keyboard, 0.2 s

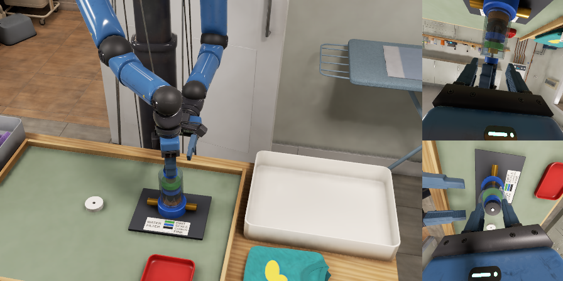R -102 937 1022, -1 100 0, 15 0 -99, 41. L -86 948 1091, -20 34 -92, 98 0 -22, 62. Base. Camera 1134, 1 64 77, 100 -1 0

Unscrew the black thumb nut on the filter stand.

R> w1 e12
